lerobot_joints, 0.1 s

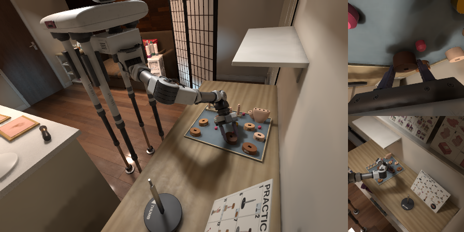R joints 23 89 -118 102 -134 87 -51, 789 105 38, 54 -42 -73, 61 79 0, 56. Torso joints 664. Base. Camera 1012 -512 680, -57 56 -60, 76 63 -14
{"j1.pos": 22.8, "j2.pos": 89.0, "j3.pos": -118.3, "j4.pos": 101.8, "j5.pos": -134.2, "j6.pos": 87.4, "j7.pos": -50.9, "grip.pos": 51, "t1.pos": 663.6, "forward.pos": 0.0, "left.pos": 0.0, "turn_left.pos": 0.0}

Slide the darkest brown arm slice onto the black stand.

{"j1.pos": 26.7, "j2.pos": 92.2, "j3.pos": -115.2, "j4.pos": 105.8, "j5.pos": -131.5, "j6.pos": 89.9, "j7.pos": -52.0, "grip.pos": 42, "t1.pos": 666.6, "forward.pos": -0.1, "left.pos": -0.1, "turn_left.pos": 0.0}
